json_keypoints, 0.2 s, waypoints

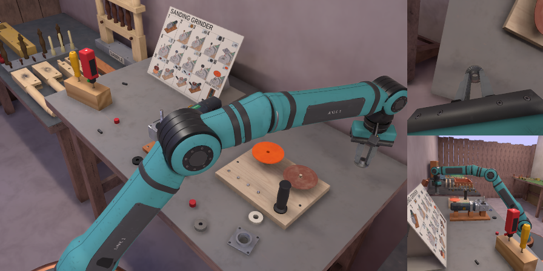R 973 157 73, 0 0 -100, -92 40 0, 21. Base. Camera 341 -538 810, 16 76 -63, 98 -20 0
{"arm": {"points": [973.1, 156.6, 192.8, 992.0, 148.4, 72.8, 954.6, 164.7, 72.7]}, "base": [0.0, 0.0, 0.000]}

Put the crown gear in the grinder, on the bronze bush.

{"arm": {"points": [920.9, 177.0, 234.2, 934.7, 169.8, 114.2, 907.4, 183.7, 114.2]}, "base": [-0.1, 0.0, 0.000]}
